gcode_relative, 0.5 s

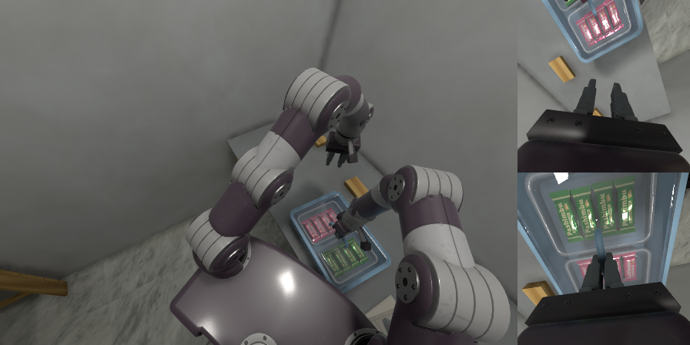R 400 -59 113, -2 -1 -100, -87 49 1, 11. L 528 92 324, 1 -1 -100, -39 92 -1, 29. Base. Camera 0 42 934, 45 33 -83, 58 -81 0

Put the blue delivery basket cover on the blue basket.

T1 G91 G1 X0.4 Y0.2 Z4.7 A0.0 B0.0 C0.0 S39.8
T2 G91 G1 X0.5 Y-0.6 Z-0.2
